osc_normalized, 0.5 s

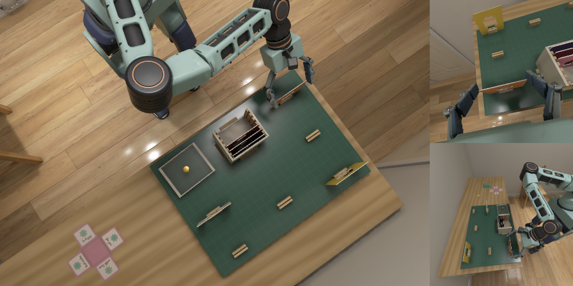R 549 167 122, 60 -9 -79, -15 -99 0, 119. Base. Camera 597 -192 1070, -10 9 -99, 69 73 0

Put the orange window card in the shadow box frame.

[-0.019, -0.154, 0.488, 0.000, 0.000, 0.000, -0.70, 0.000, 0.000, 0.000]
